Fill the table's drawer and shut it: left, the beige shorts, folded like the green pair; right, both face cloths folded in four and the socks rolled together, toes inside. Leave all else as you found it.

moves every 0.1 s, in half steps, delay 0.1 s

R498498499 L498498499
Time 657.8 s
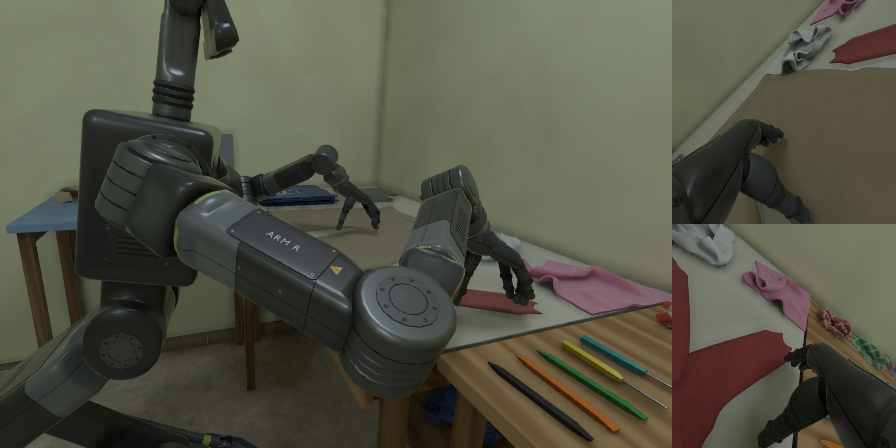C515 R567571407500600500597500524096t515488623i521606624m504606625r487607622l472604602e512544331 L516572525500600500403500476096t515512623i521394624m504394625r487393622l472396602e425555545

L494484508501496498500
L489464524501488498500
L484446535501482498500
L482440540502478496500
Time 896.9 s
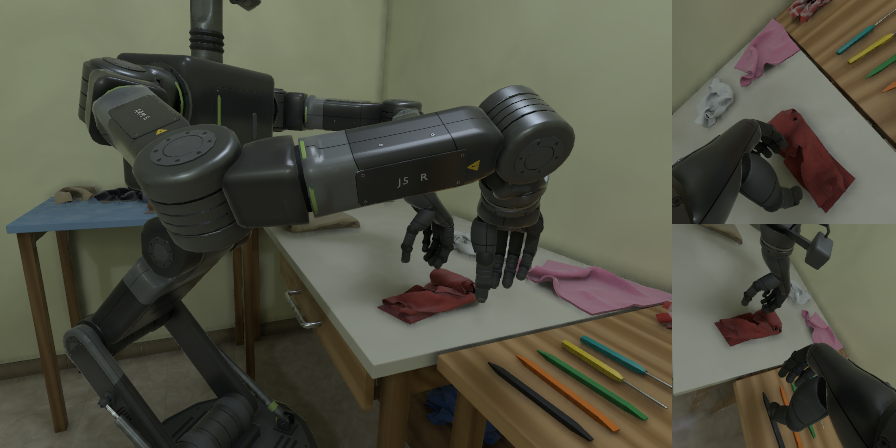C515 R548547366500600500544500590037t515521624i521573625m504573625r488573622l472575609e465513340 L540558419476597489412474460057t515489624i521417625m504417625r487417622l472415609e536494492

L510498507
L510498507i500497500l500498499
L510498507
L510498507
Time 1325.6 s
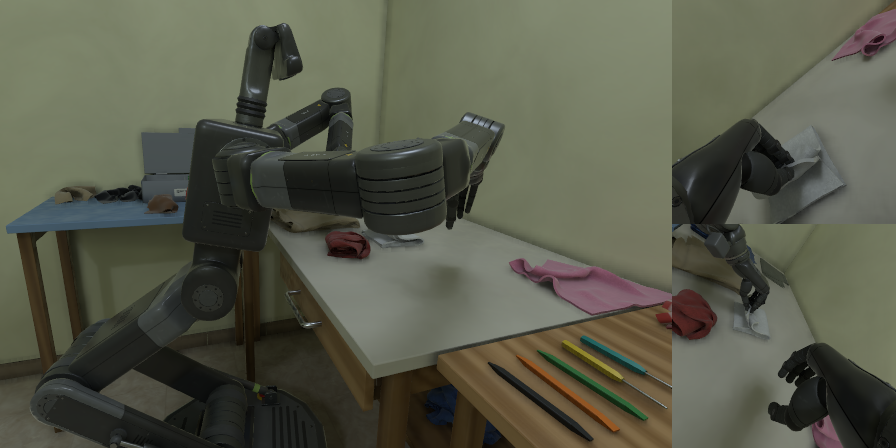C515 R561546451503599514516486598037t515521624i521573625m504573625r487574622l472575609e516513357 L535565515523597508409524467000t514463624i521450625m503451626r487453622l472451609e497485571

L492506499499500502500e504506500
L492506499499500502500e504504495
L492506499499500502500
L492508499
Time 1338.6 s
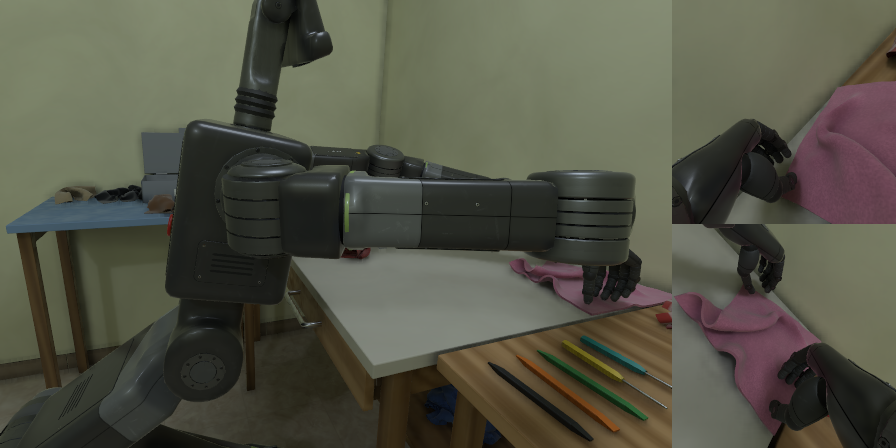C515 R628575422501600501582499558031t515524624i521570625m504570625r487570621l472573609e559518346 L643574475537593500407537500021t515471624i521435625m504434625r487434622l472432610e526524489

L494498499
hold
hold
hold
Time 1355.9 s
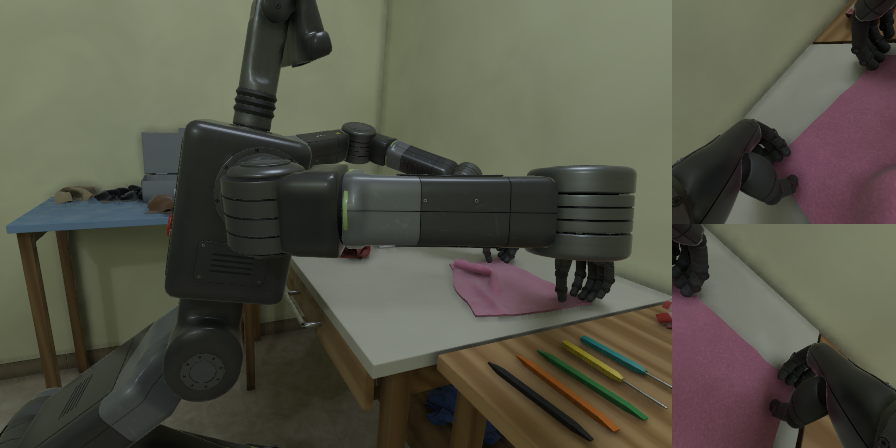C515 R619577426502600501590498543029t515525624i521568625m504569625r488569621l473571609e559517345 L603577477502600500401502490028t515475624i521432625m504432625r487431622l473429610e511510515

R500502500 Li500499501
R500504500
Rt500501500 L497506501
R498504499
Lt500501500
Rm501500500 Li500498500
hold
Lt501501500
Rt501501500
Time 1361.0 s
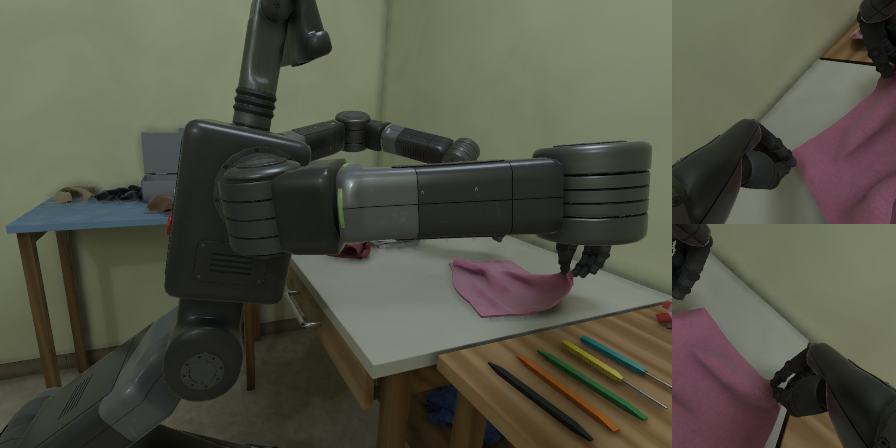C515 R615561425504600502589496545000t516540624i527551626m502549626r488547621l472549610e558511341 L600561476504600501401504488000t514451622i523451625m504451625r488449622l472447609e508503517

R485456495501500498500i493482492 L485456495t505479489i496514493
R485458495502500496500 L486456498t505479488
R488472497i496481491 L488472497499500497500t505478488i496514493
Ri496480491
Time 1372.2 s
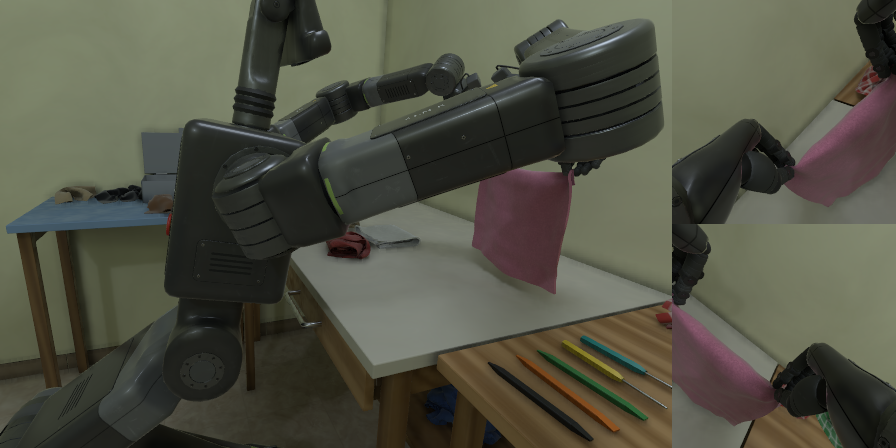C515 R604512423514599507589485542000t515541624i523552626m502549626r488547621l472549610e550488336 L590513473516599502402516491000t514462624i522451625m504449625r488453621l472451609e497484518

R495472498 L495470498
R496482498 L496482498501500498500
hold
hold
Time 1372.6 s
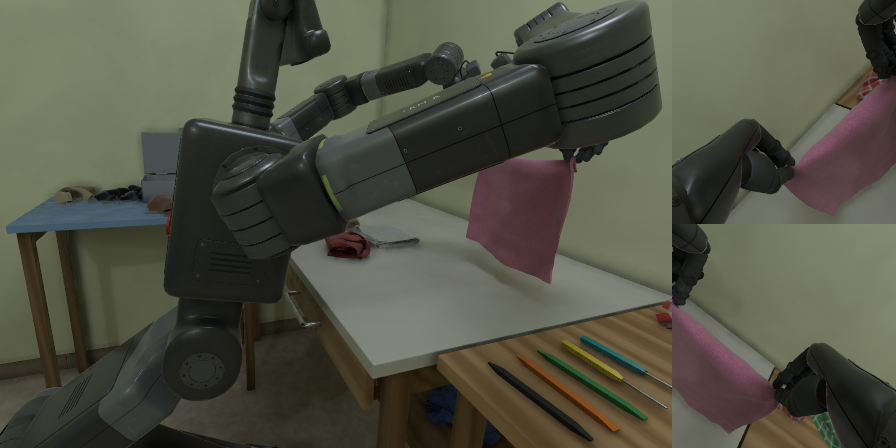C515 R603507422515599508589483542000t515541624i523552626m502549626r488547621l472549610e549486336 L589508472517599501402517491000t514462624i522451625m504449625r488453621l472451609e496482517

hold
hold
hold
hold
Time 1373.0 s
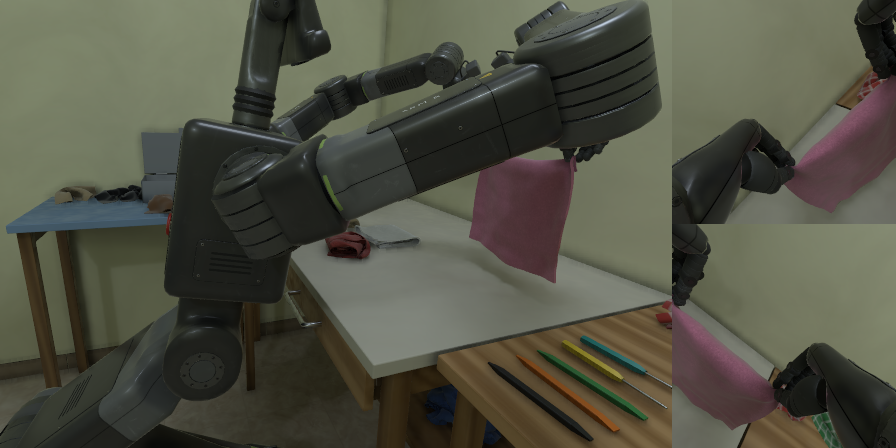C515 R604507423515599508589483542000t515541624i523552626m502549626r488547621l472549610e549486336 L590508472517599501402517491000t514462624i522451625m504449625r488453621l472451609e496482517

hold
hold
hold
hold
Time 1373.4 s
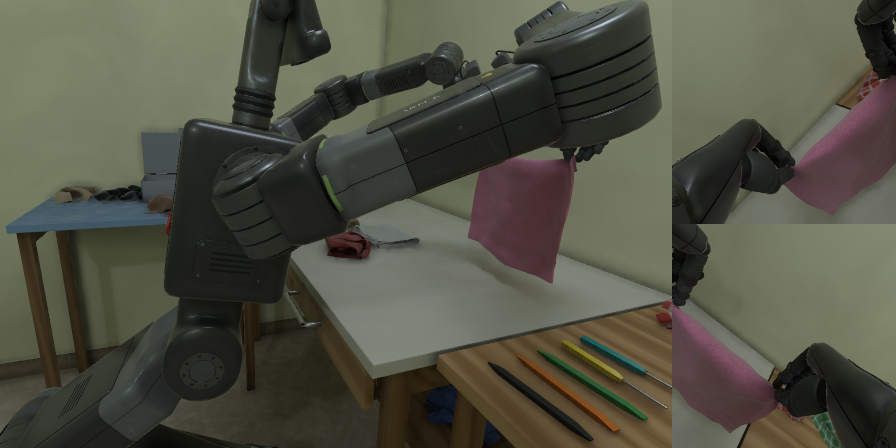C515 R604507423515599508589483542000t515541624i523552626m502549626r488547621l472549610e549486336 L590508472517599501402517491000t514462624i522451625m504449625r488453621l472451609e496482518

hold
hold
hold
hold
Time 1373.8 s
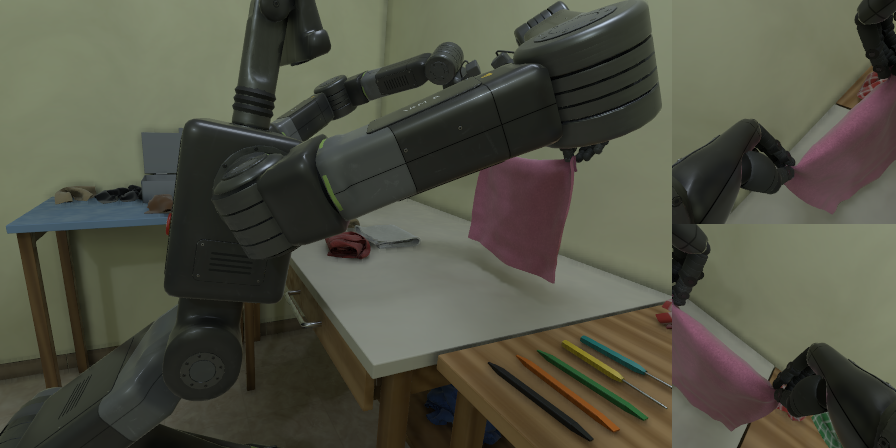C515 R604507423515599508589483542000t515541624i523552626m502549626r488547621l472549610e549486336 L590508472517599501402517491000t514462624i522451625m504449625r488453621l472451609e496482518

hold
hold
hold
hold
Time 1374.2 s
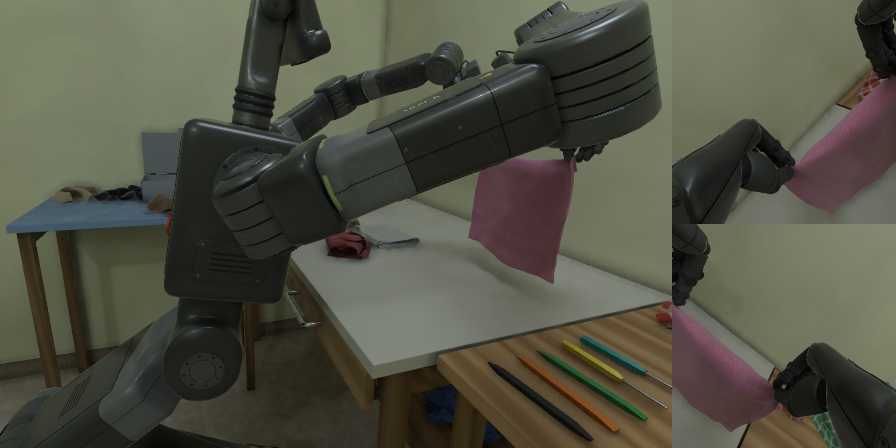C515 R604507423515599508589483542000t515541624i523552626m502549626r488547621l472549610e549486336 L590508472517599501402517491000t514462624i522451625m504449625r488453621l472451609e496482518

hold
B497500500
B487498500
B472494501
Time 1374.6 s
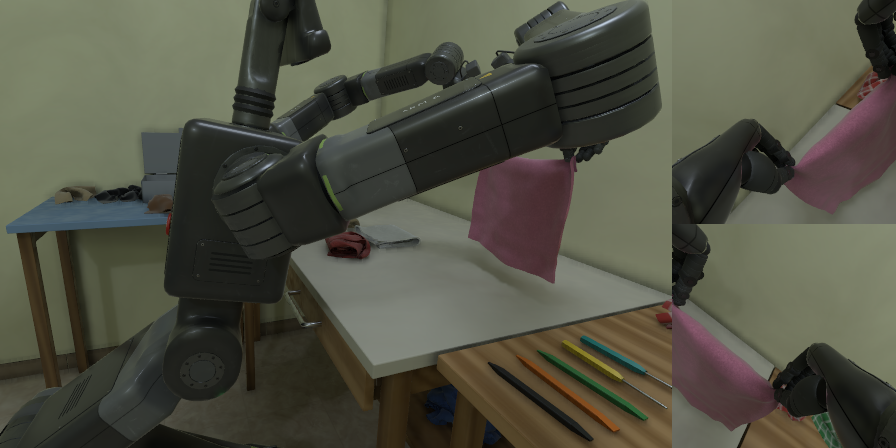C515 R604507423515599508589483542000t515541624i523552626m502549626r488547621l472549610e549486336 L590508472517599501402517491000t514462624i522451625m504449625r488453621l472451609e496482517

B458491501
B449490502
B448491501
B455492501
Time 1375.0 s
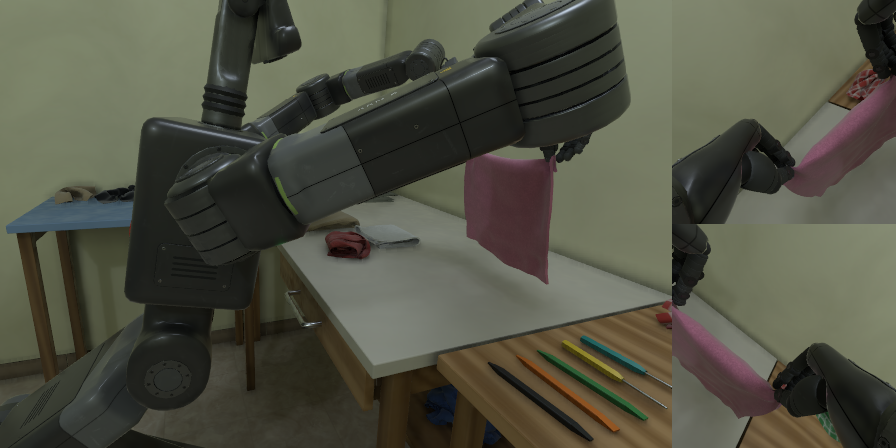C515 R589506416515599508589483542000t515541624i523552626m502549626r488547621l472549610e535485329 L575508466517599501402517491000t514462624i522451625m504449625r488453621l472451609e481481511

B469494501
B485497501
hold
hold
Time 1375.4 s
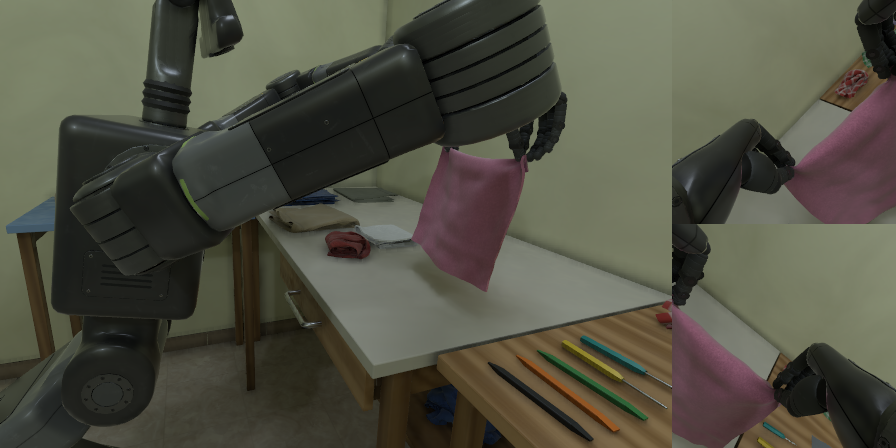C515 R575507409515598508589483543000t515541624i523552626m502549626r488547621l472549610e523486324 L561507459517598502402517490000t514462624i522451625m504449625r488453621l472451609e468482504

hold
hold
hold
hold
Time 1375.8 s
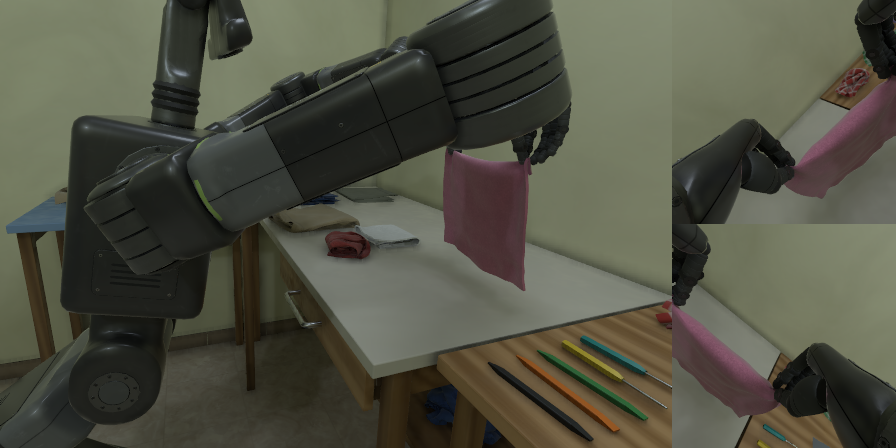C515 R577507411515599508589483543000t515541624i523552626m502549626r488547621l472549610e523486324 L563508460517599501402517490000t514462624i522451625m504449625r488453621l472451609e468482505

hold
hold
hold
hold
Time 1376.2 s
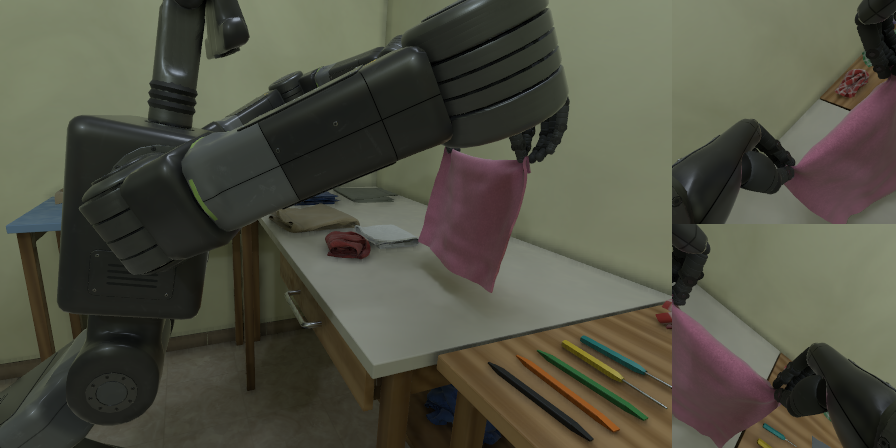C515 R577507410515599508589483543000t515541624i523552626m502549626r488547621l472549610e523486323 L562508460517599501402517490000t514462624i522451625m504449625r488453621l472451609e468482505

hold
hold
hold
hold
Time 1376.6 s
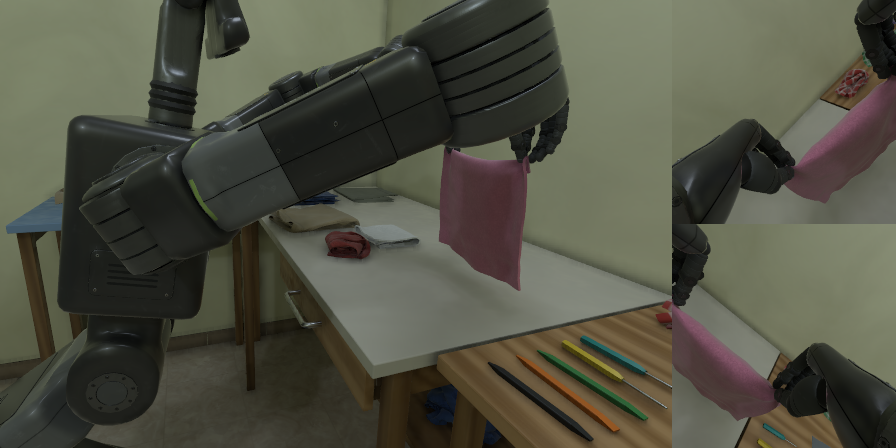C515 R576507410515599508589483543000t515541624i523552626m502549626r488547621l472549610e523486323 L562508460517599501402517490000t514462624i522451625m504449625r488453621l472451609e468482505

hold
hold
hold
hold
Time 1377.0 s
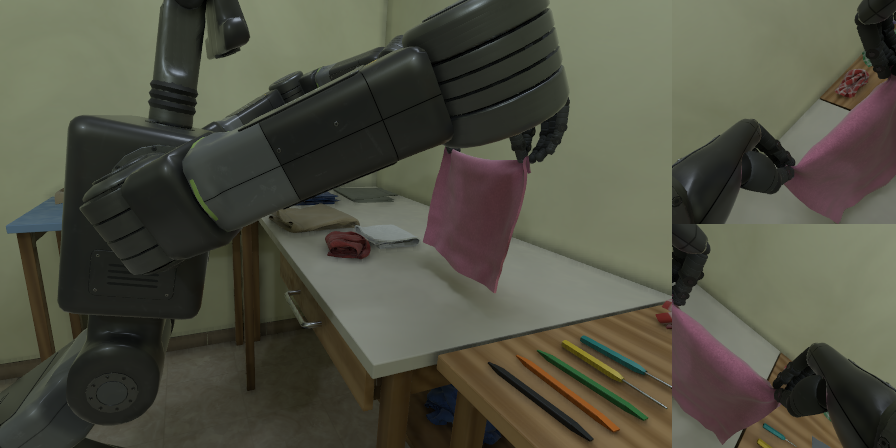C515 R577507410515599508589483543000t515541624i523552626m502549626r488547621l472549610e523486323 L562508460517599501402517490000t514462624i522451625m504449625r488453621l472451609e468482505

hold
hold
hold
hold
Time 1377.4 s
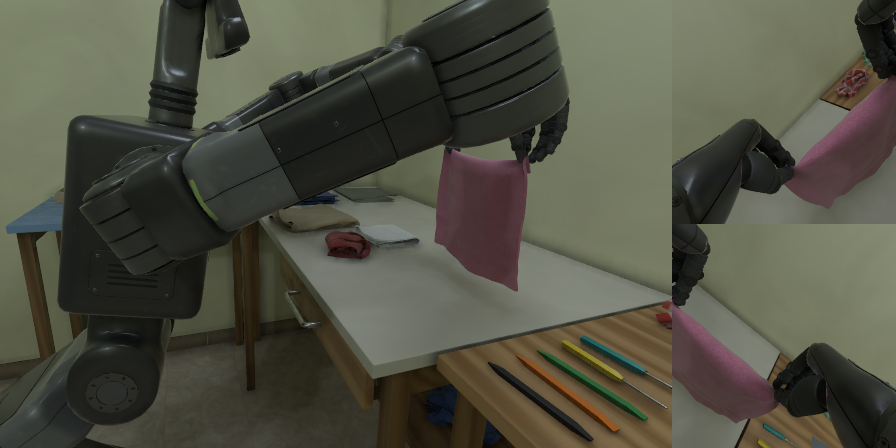C515 R576507410515599508589483543000t515541624i523552626m502549626r488547621l472549610e523486323 L562508460517599501402517490000t514462624i522451625m504449625r488453621l472451609e468482505

hold
hold
hold
hold
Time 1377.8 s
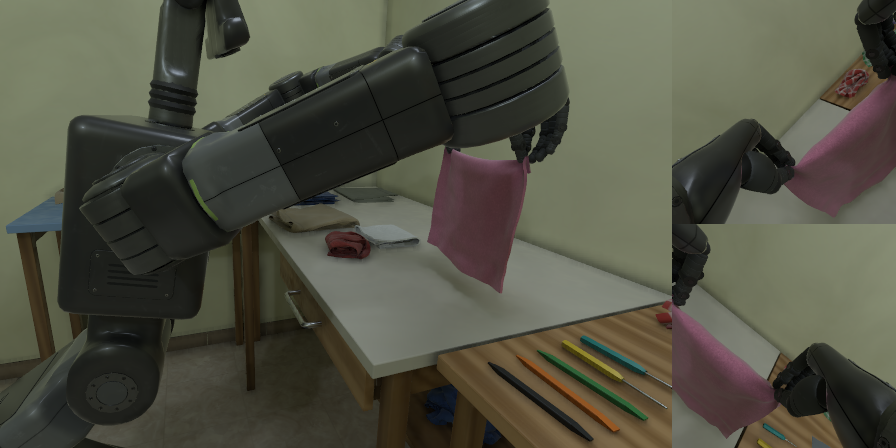C515 R576507410515599508589483543000t515541624i523552626m502549626r488547621l472549610e523486323 L562508460517599501402517490000t514462624i522451625m504449625r488453621l472451609e468482505

hold
hold
hold
hold
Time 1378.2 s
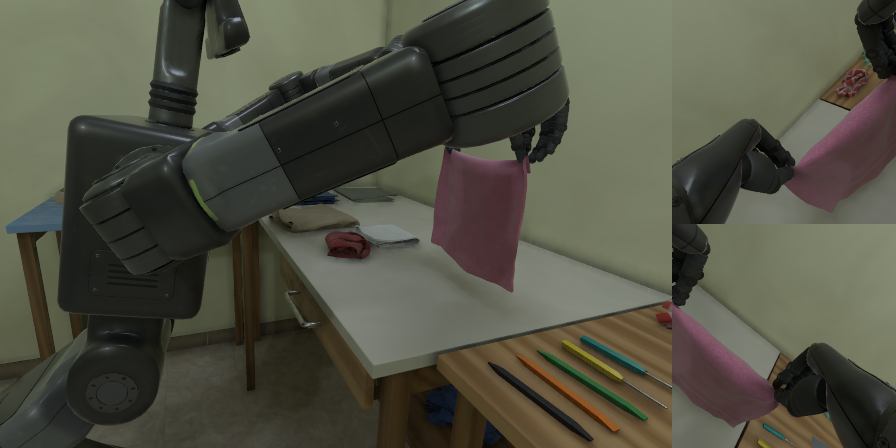C515 R576507410515599508589483543000t515541624i523552626m502549626r488547621l472549610e523486323 L562508460517599501402517490000t514462624i522451625m504449625r488453621l472451609e468482505

hold
hold
hold
hold
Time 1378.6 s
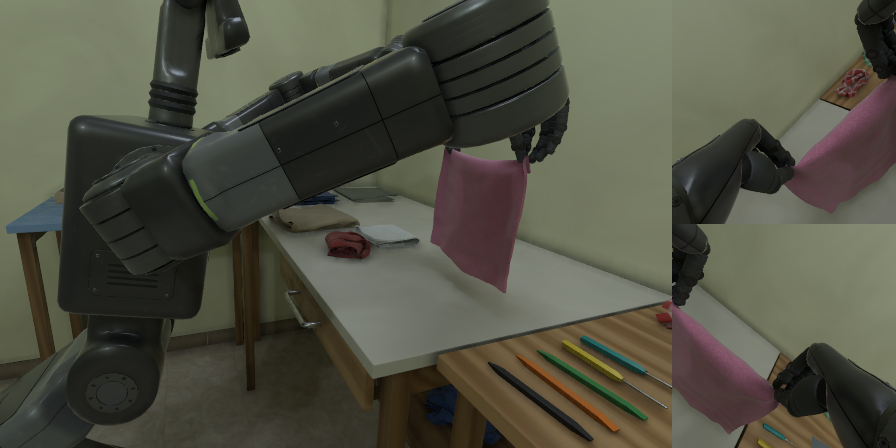C515 R576507410515599508589483543000t515541624i523552626m502549626r488547621l472549610e523486323 L562508460517599501402517490000t514462624i522451625m504449625r488453621l472451609e468482505

hold
hold
hold
hold
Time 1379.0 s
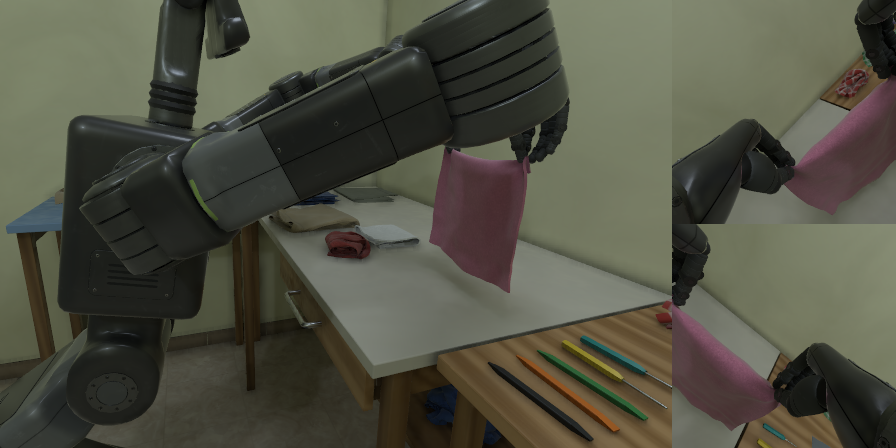C515 R576507410515599508589483543000t515541624i523552626m502549626r488547621l472549610e523486323 L562508460517599501402517490000t514462624i522451625m504449625r488453621l472451609e468482505

hold
hold
hold
hold
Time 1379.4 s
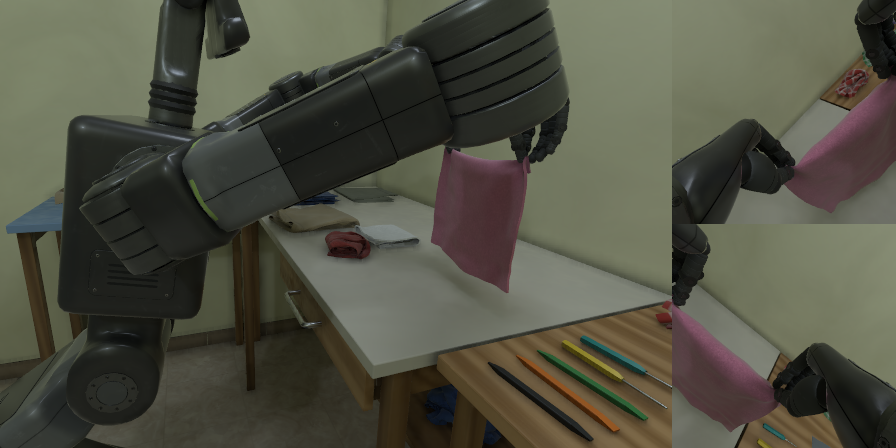C515 R576507410515599508589483543000t515541624i523552626m502549626r488547621l472549610e523486323 L562508460517599501402517490000t514462624i522451625m504449625r488453621l472451609e468482505

hold
hold
hold
hold
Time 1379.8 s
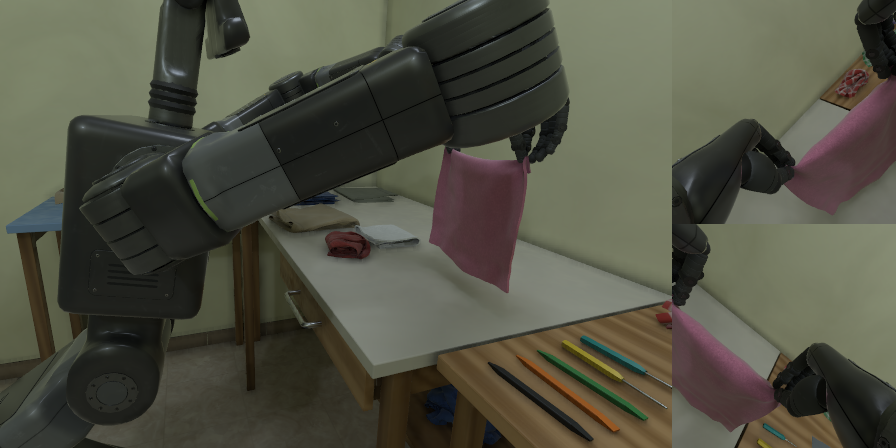C515 R576507410515599508589483543000t515541624i523552626m502549626r488547621l472549610e523486323 L562508460517599501402517490000t514462624i522451625m504449625r488453621l472451609e468482505

hold
hold
hold
hold
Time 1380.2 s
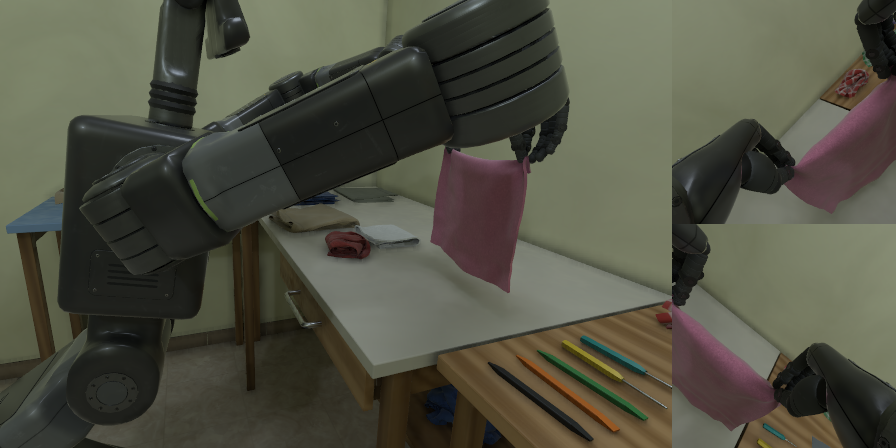C515 R576507410515599508589483543000t515541624i523552626m502549626r488547621l472549610e523486323 L562508460517599501402517490000t514462624i522451625m504449625r488453621l472451609e468482505

hold
R496510498 L498508499
R496522498 L496518498
R495528498 L496524500
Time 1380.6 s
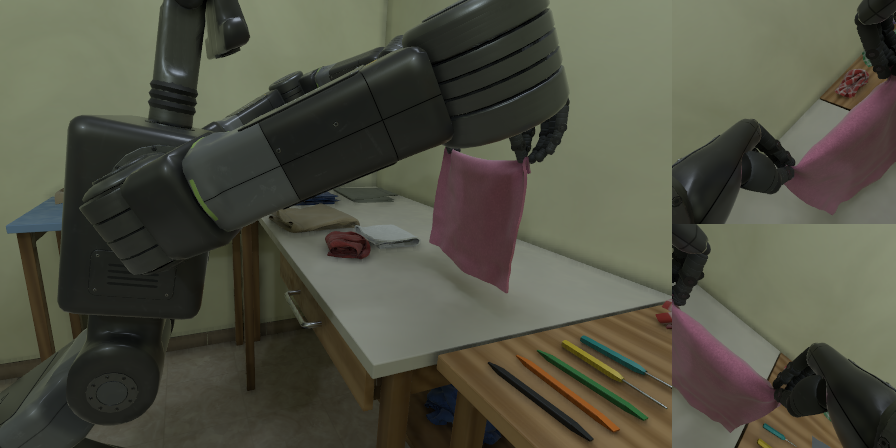C515 R576508410515599508589483543000t515541624i523552626m502549626r488547621l472549610e523486323 L562509460517599502402517490000t514462624i522451625m504449625r488453621l472451609e468482505

R494524499 L494522499
R492522499 L492520499
R490520498 L491518496
R488518497 L493516497
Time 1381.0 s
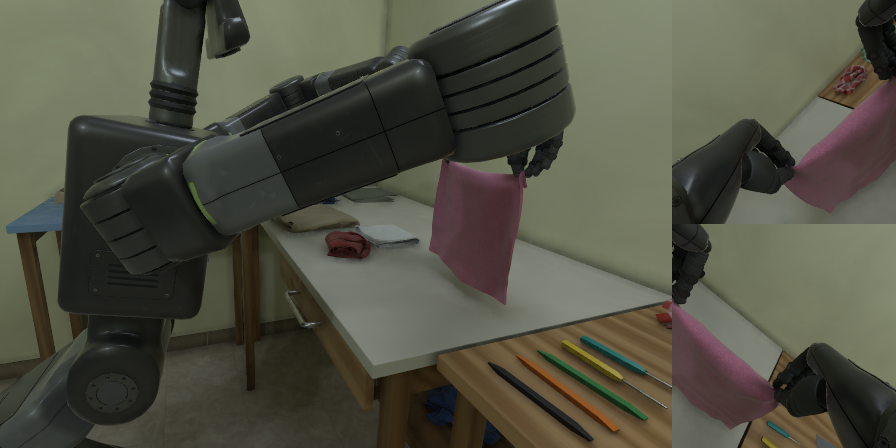C515 R576514410515599508589483543000t515541624i523552626m502549626r488547621l472549610e524488322 L561514460517599502402517490000t514462624i522451625m504449625r488453621l472451609e468484506

R488516497 L492514499
R488514497 L488512497
R486512496 L486510496
R482508496 L482508496
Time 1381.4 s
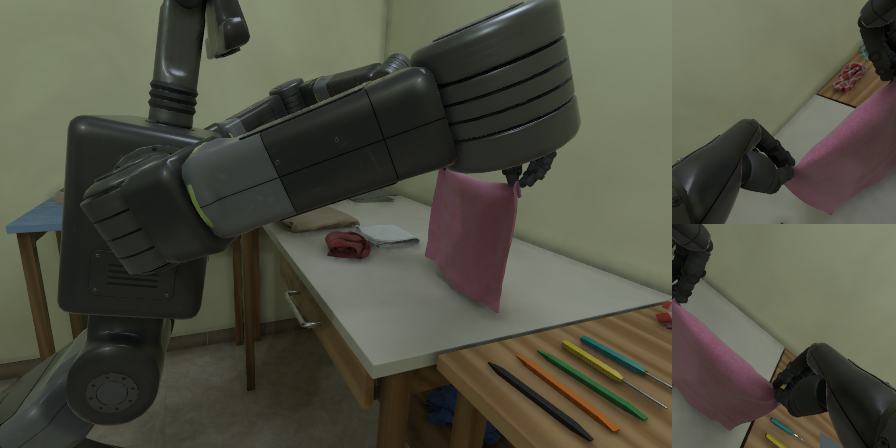C515 R574517409515599508589483543000t515541624i523552626m502549626r488547621l472549610e524490320 L560517459517599501402517490000t514462624i522451625m504449625r488453621l472451609e468485508

R481508494 L480508495
R476506494497500501500 L476508494499500502500
R475506493e495496491 L475508493
R475508493e495494491 L475508493501502503500e489494504
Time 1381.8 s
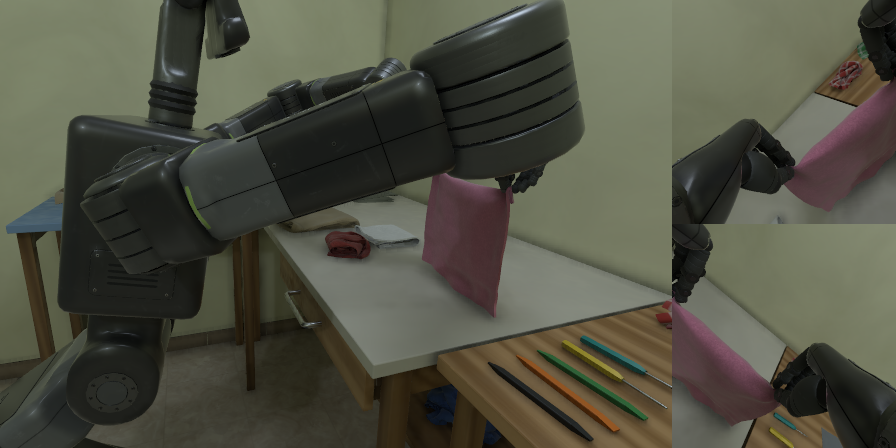C515 R570520408515599507589483543000t515541624i523552626m502549626r488547621l472549610e523491318 L556520458517599501402517490000t514462624i522451625m504449625r488453621l472451609e466486509

R475510493499500502500 L475508493
R475512493 L475510493499500502500
R475514493499500502500 L475514493
R475518493499500502500 L475518493501500503500
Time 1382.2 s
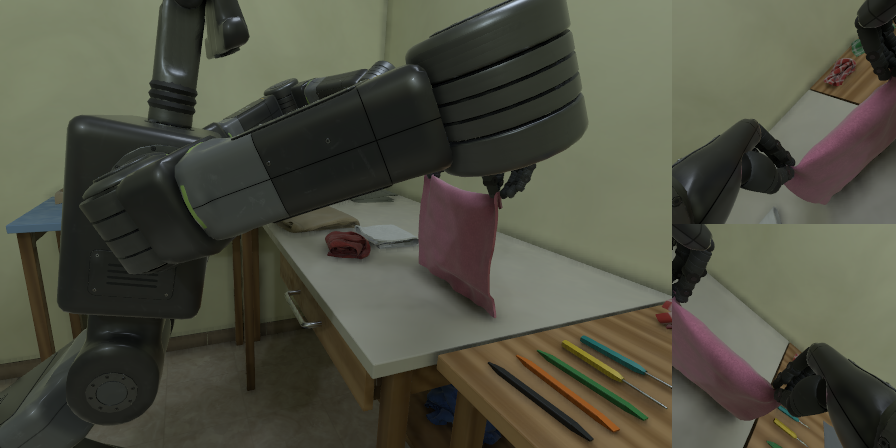C515 R565522407514599507589484543000t515541624i523552626m502549626r488547621l472549610e522490316 L551522457515599501402515491000t514462624i522451625m504449625r488453621l472451609e464485511

R472520494498500504500 L473520492501500503500
R470522493 L470522493500500504500
R471522491 L470522493
R471524491499500502500 L470524493
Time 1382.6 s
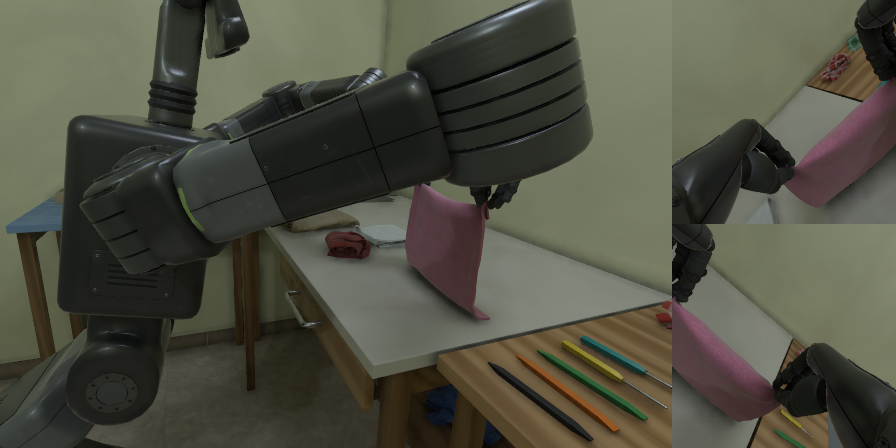C515 R560527406513599506589486543000t515540624i523552626m502549626r488547621l472549610e522492314 L546526456514599501401514491000t514462624i522451625m504449625r488453621l472451609e462487512

R471524491498500504500 L471526491499500502500
R470524493 L471526491498500504500
R472524494499500502500 L470524493
R470524493499500502500 L470522493501500503500
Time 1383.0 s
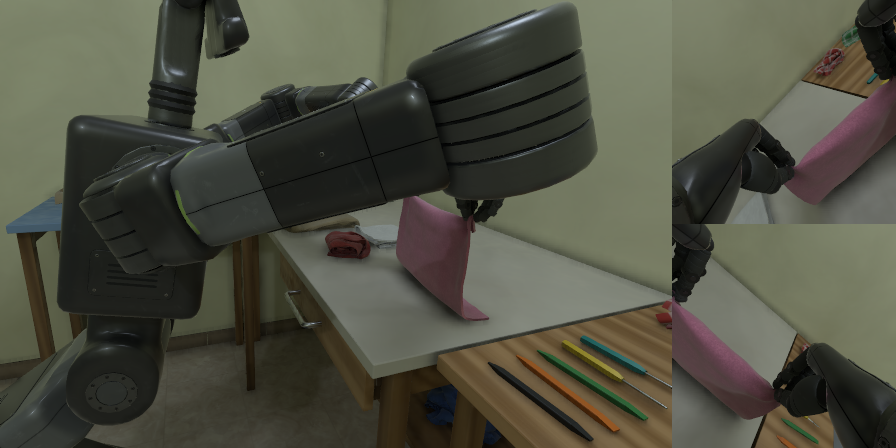C515 R554532404511599505590488543000t515540624i523552626m502549626r488547621l472549610e522493311 L540532454512599501401512491000t514462624i522451625m504449625r488453621l472451609e461488514

R473522492498500504500e497500492 L473522492501500503500e494498504
R473522492 L475522493
R475520493499500502500 L475518493499500502500
R475520493499500502500 L475520493
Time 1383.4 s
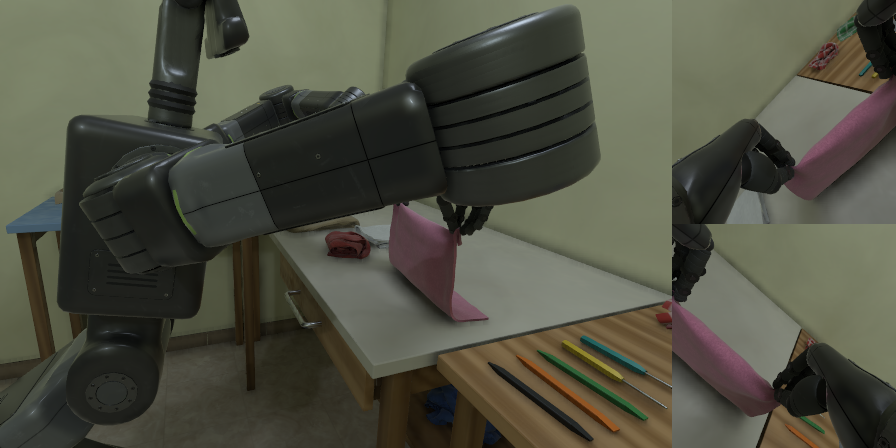C515 R549537402509599504590490543000t515540624i523552626m502549626r488547621l472549610e521494310 L535537452511599501401511491000t514462624i522451625m504449625r488453621l472451609e460489515

R476518494 L476520494501500503500
R476518494499500502500 L476520494500500504500
R476518494499500502500 L476518494
R476520494499500502500 L475518493
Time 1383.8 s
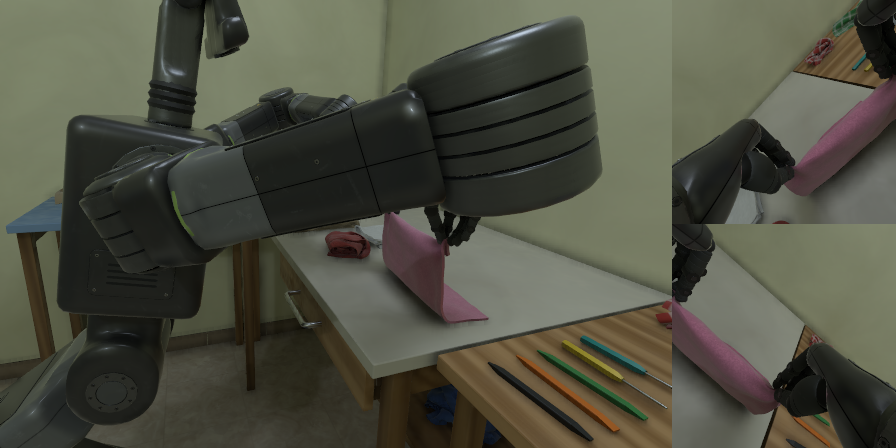C515 R544541401508600504590491543000t515540624i523552626m502549626r488547621l472549610e522496309 L530542451509600501401509491000t514462624i522451625m504449625r488453621l472451609e459490516

R476518494499500502500 L476518494499500502500
R476518494498500504500 L476518494
R478518495 L478518495499500502500
R478518495 L478516495501500503500
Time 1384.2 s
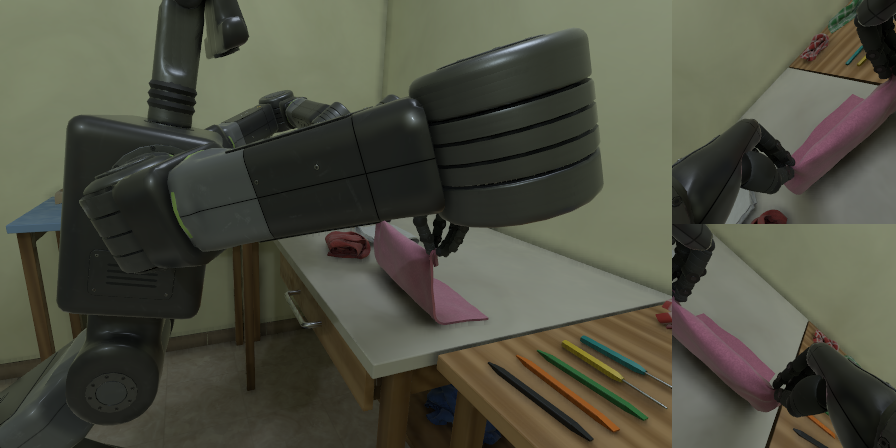C515 R539546400507600503590493543000t515540624i523552626m502549626r488547621l472549610e522497308 L525546450507600500401507490000t514462624i522451625m504449625r488453621l472451609e459492517

R478516495499500502500 L479516493
R478516495 L479516493499500502500
R481516494499500502500 L480516495499500502500
R486510496 L486510498
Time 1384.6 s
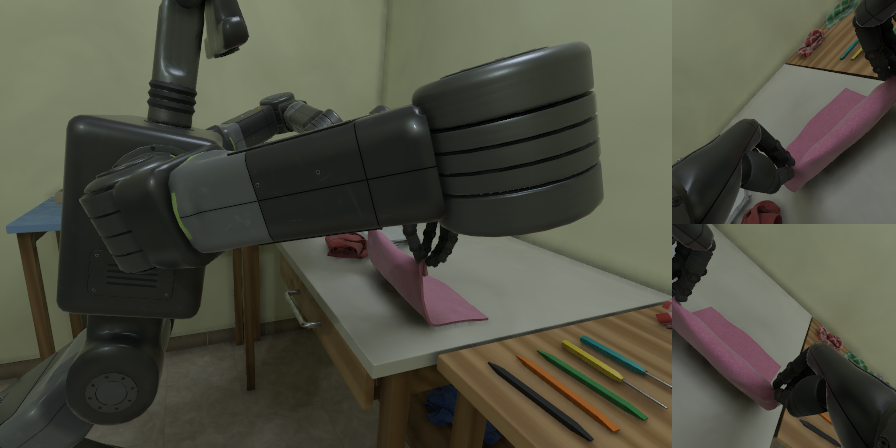C515 R535550399505600503590494543000t515540624i523552626m502549626r488547621l472549610e522499308 L521550449506600500401506490000t514462624i522451625m504449625r488453621l472451609e459493517

hold
hold
hold
hold
hold
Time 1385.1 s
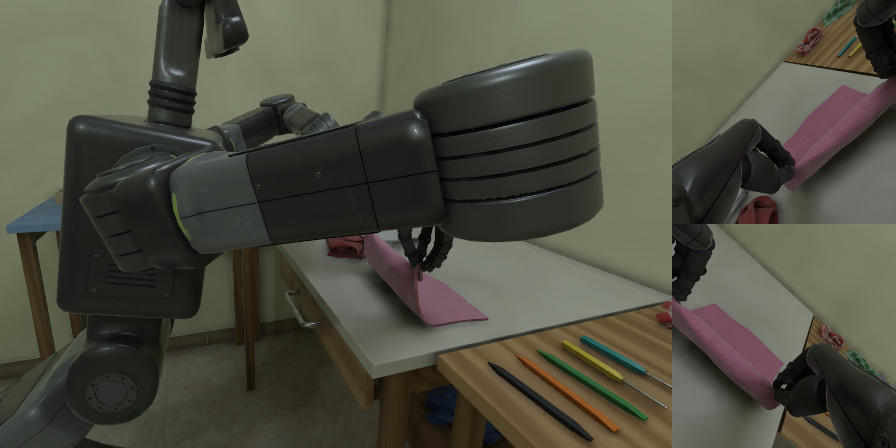C515 R534551398505600503590495543000t515540624i523552626m502549626r488547621l472549610e522499308 L520551448505600500401505490000t514462624i522451625m504449625r488453621l472451609e459494518

hold
R508498501501498498500e499496502 L508498501501500498500e502494496
R520498505502498496500 L517498506502498496500
R526500505502498496500 L521500507500498496500
R524502506502498496500 L521502507500498496500
R523504508502498495500 L521502507501498494500
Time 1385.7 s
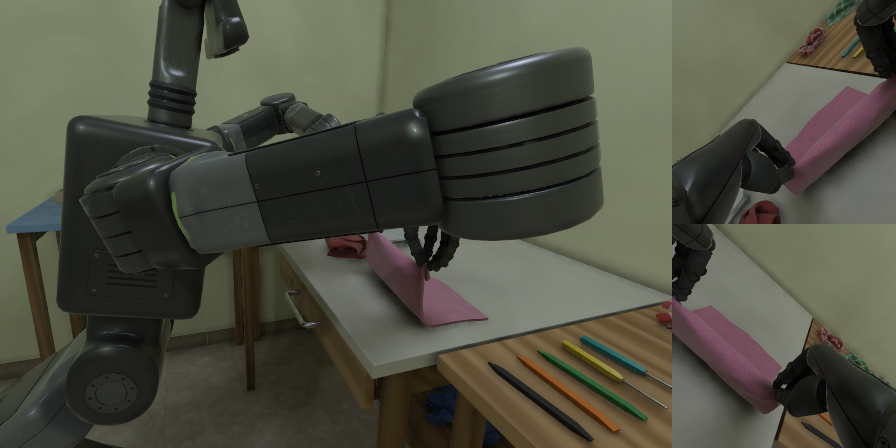C515 R537551399506600503589493544000t515540624i523552626m502549626r488547621l472549610e522499308 L523551449507600501401507490000t514462624i522451625m504449625r488453621l472451609e460493517

R523502508502498495500 L521502507501498494500
R524504506502498495500 L519504506501498494500
R524504506 L518506508
R524506506502498496500 L518506508502498496500
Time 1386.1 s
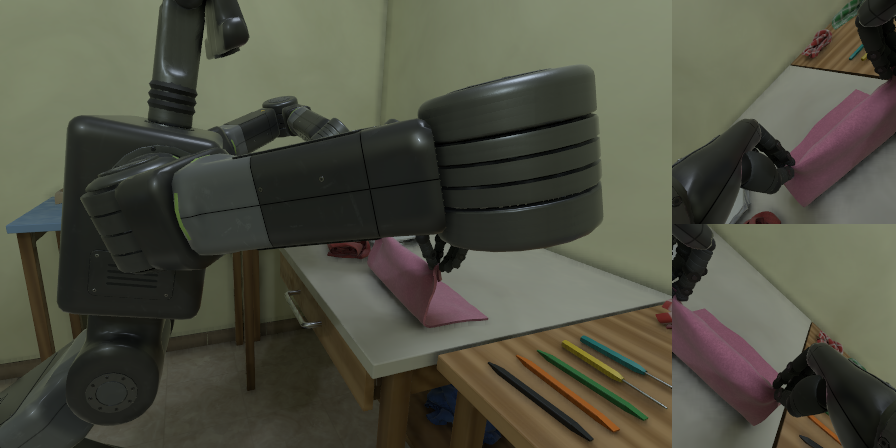C515 R543553401510599505589489545000t515540624i523552626m502549626r488547621l472549610e523501308 L528552451511599501401511488000t514462624i522451625m504449625r488453621l472451609e461495517

R521504507502498495500 L518504508501496494500
R522506505503498493500 L517506506501496494500
R521510507503498493500 L517510506501498492500
R523514508503498493500e504508502 L519512506501498492500
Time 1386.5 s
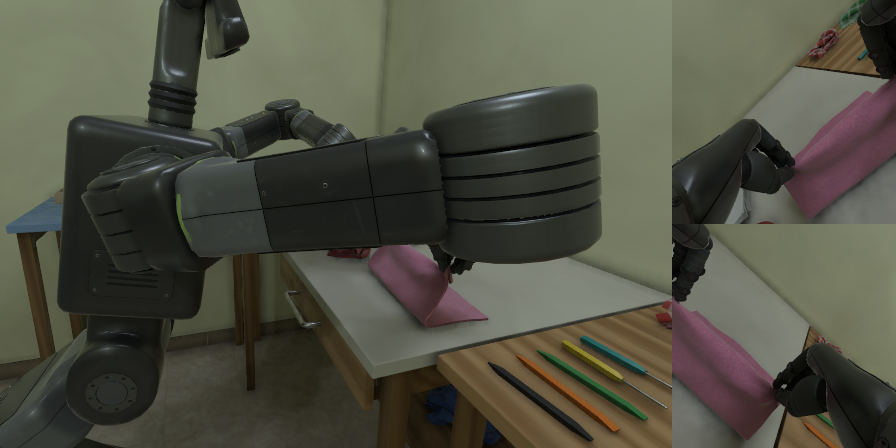C515 R548554403513599507588485546000t515540624i523552626m502549626r488547621l472549610e524504309 L532554453514599502402514486000t514462624i522451625m504449625r488453621l472451609e462497517

R523514508503498493500 L518514508501498492500
R523514508503498493500 L516516507501498494500
R521516507502498495500 L515516507501498494500e508510497
R520516505505498494500 L515516505501498492500e507508499
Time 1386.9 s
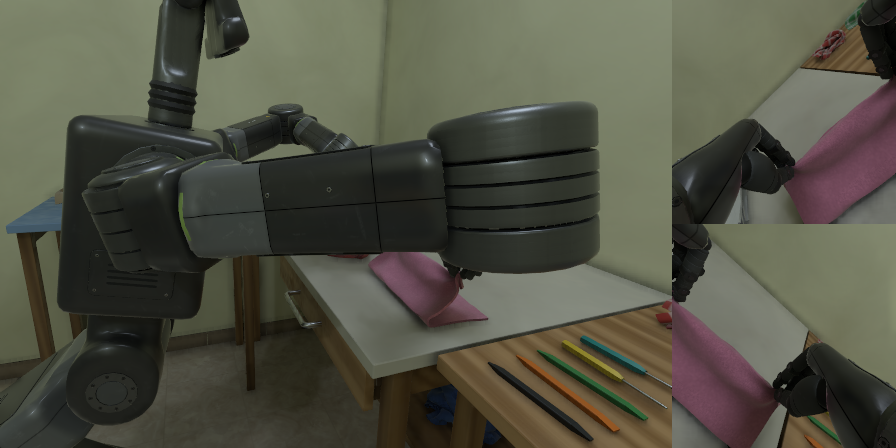C515 R553557405518598509586480547000t515540624i523552626m502549626r488547621l472549610e525506309 L536557454519598503403520485000t514462624i522451625m504449625r488453621l472451609e464500517

R517516506505498494500 L514514504501498492500
R515514505502498495500 L513514506501498494500
R515512505502498496500 L513514506500498496500
R514512504 L513514506
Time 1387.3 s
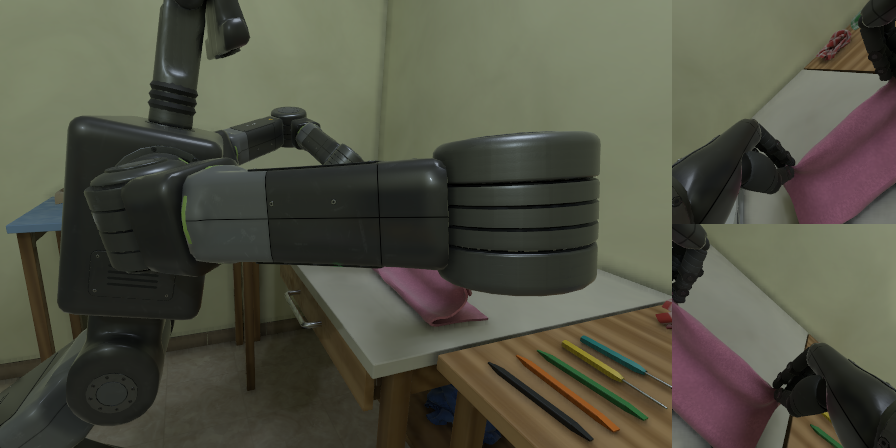C515 R557561406521597512585476548000t515540624i523552626m502549626r488547621l472549610e525509310 L540561456524597504404524484000t514462624i522451625m504449625r488453621l472451609e465502517

R514514504501500498500 L512514503501500498500
R512514503502500496500 L510512502502500496500
R512514503 L509512504
R510512502501498498500 L509512504499498497500
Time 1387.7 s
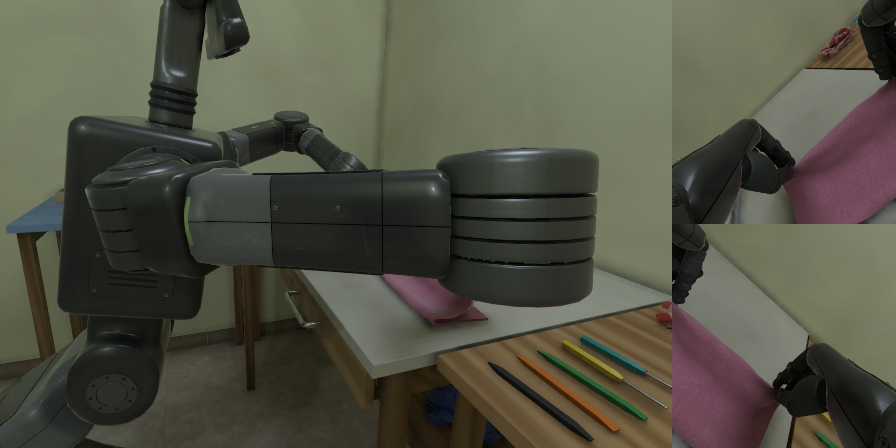C515 R561564407523597513584474548000t515540624i523553626m502549626r488547621l472549610e526512310 L543564457526597505405526484000t514462624i522451625m504449625r488453621l472451609e467504516

R508510501501498498500 L508510501499498497500
R504506500501500498500 L503508499
L500502500
hold
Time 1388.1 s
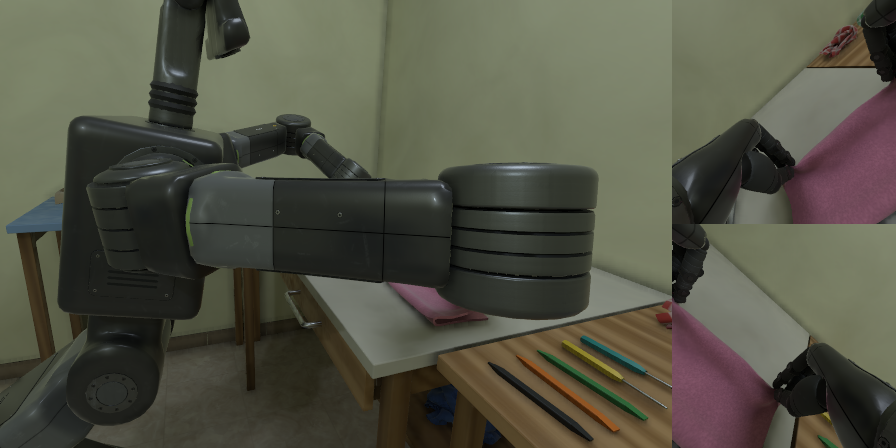C515 R563567408523596513583473548000t515540624i523553626m502549626r488547621l472549610e526514311 L545567457527596505405527483000t514462624i522451625m504449625r488453621l472451609e468507516

hold
hold
R496504498 L498502499
R496510500 L498508499
R496514500 L498514499
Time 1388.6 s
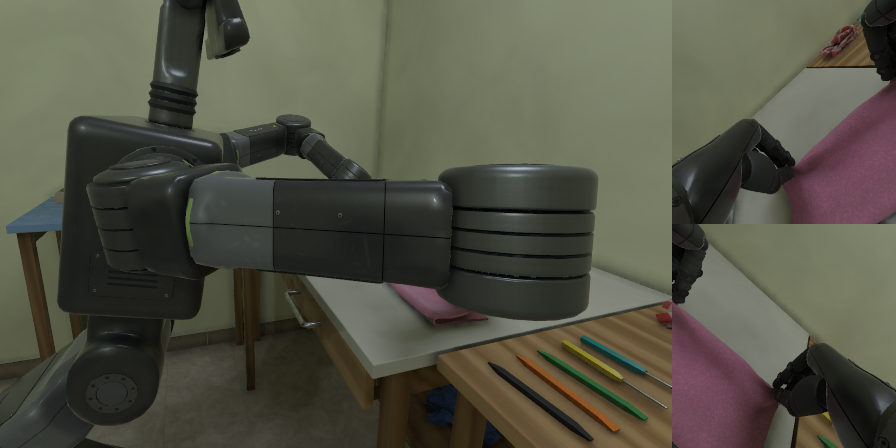C515 R562567408524596513583473548000t515540624i523553626m502549626r488547621l472549610e526514311 L545567457527596505405527483000t514462624i522451625m504449625r488453621l472451609e468507516

R498512499499500502500e502500505 L496512500501502503500
R496512498 L496512500
R496508498 L496508500
R494508499499500502500 L496508498499500502500e503498497
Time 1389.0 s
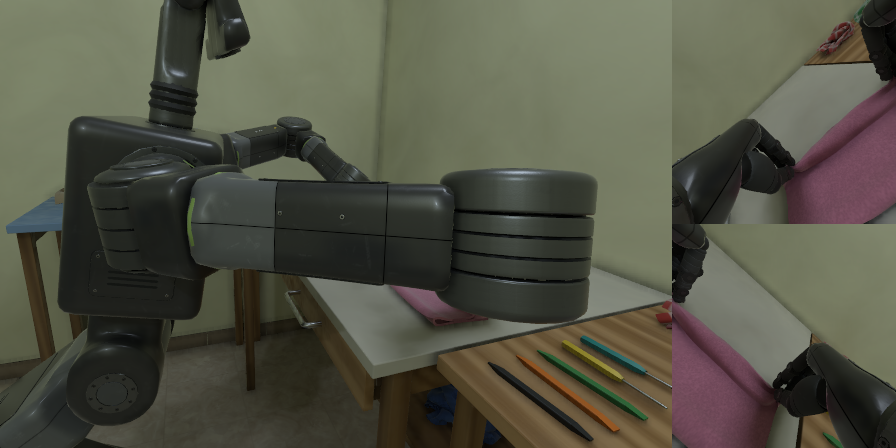C515 R562570408523596513584474548000t515540624i523553626m502549626r488547621l472549610e527515311 L544570457526596505405526484000t514462624i522451625m504449625r488453621l472451609e468508516

R496508498498502504500 L496506498
R495508498 L498506499498500504500
R494508499498500504500 L496508500500500504500
R494506499 L496506498500500504500
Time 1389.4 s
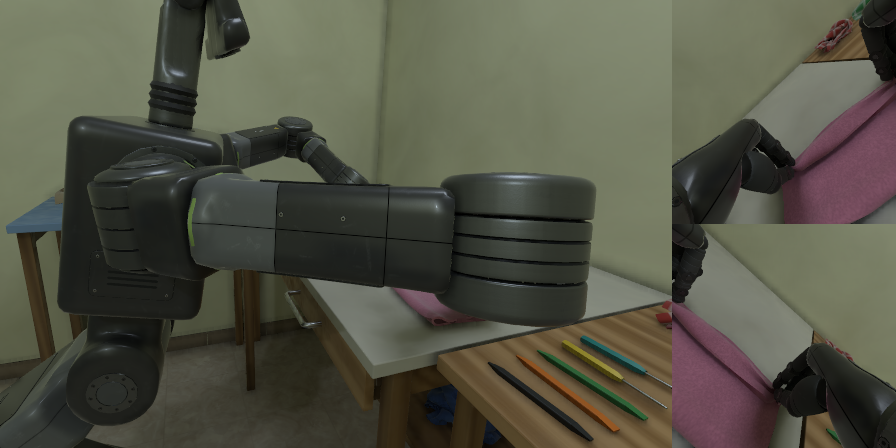C515 R561572407521597512584475548000t515540624i523553626m502549626r488547621l472549610e527516312 L544572457524597504404525484000t514462624i522451625m504449625r488453621l472451609e468508516

R494506499498500504500 L495506498
R495504498 L494504499498500504500
R494504499497500503500 L494504499
hold
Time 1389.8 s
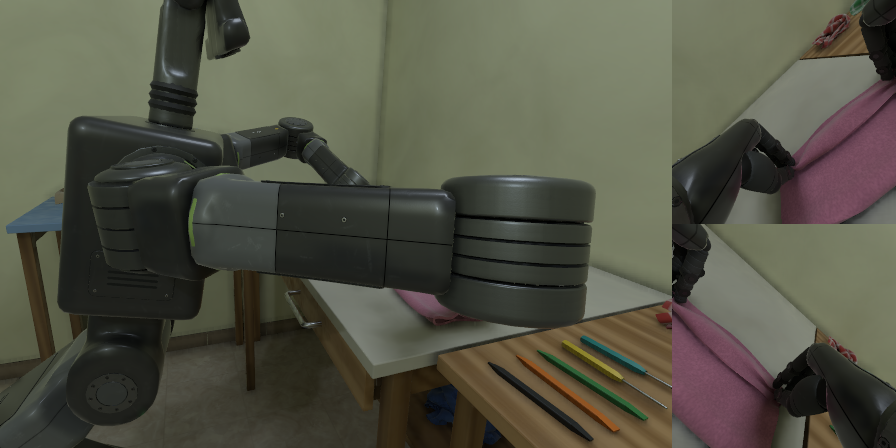C515 R560574407519598511585478548000t515540624i523553626m502549626r488547621l472549610e527516312 L543574457521598504404522484000t514462624i522451625m504449625r488453621l472451609e469509516

L496500498
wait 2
R498498499
R498496499 L498496499
R496488498 L497488501
